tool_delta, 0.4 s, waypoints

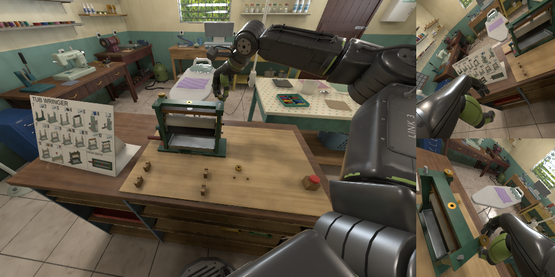R 52 246 528, 1 100 -1, -43 1 90, 30, tips 15 25 124, 24 69 125, 6 69 125, -10 40 66, -22 40 59. L -433 188 91, 1 100 0, 14 0 -99, 40, tips 14 -20 124, 24 -74 126, 7 -75 125, -10 -40 66, -22 -40 59. Base. Head -23 42. Camera 528, 0 67 74, 100 0 0

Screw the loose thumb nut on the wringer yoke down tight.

R499502500499500412493t500503500i500496500m500496500r500500500l500500500 L500500500500500500501t500500500i500500500m500500500r500500500l500500499 E501500
